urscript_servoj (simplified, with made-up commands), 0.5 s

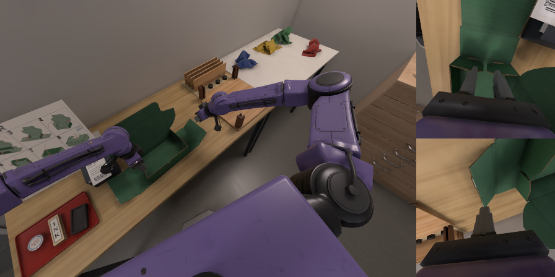R joints 97 56 57 102 -98 -32 51, 585 -208 95, 49 34 -80, -30 93 21, 0. L joints 89 37 71 102 -71 -84 18, 474 122 76, 1 0 -100, 95 30 1, 37. Torso joints 774. Base. Camera 110 -31 696, 48 -24 -84, -45 -89 0
right: servoj([1.6876, 0.9708, 1.0034, 1.7802, -1.7181, -0.5535, 0.8875])
right: rq_move(255)
left: servoj([1.5581, 0.6429, 1.2324, 1.7764, -1.2379, -1.4624, 0.3078])
left: rq_move(155)
set_torso([0.774])
set_base([0.000, 0.000, 0.0000])

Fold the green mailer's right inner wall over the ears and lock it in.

right: servoj([1.6317, 0.9795, 1.0010, 1.6719, -1.5009, -0.4486, 0.6042])
left: servoj([1.5485, 0.6390, 1.2288, 1.7671, -1.2447, -1.4556, 0.3020])
left: rq_move(154)
set_base([0.000, 0.000, 0.0003])
